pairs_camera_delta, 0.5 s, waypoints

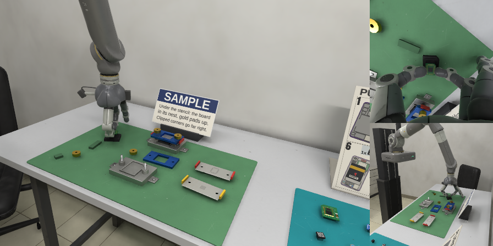R -252 30 889, -6 91 40, -5 -41 91, 16, tips 0 -22 159, 30 110 168, 0 17 160, -30 110 168. Camera 1254, 6 -91 -41

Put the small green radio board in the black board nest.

position x=-2 y=+9 z=+4 rotation rx=-0.8 ry=-0.7 rz=-0.7 grip=-15 thumb thumb_x=+0 thumb_y=+3 thumb_z=-2 index index_x=+0 index_y=+11 index_z=-8 middle middle_x=+0 middle_y=-6 middle_z=-3 ring ring_x=+0 ring_y=+10 ring_z=-8
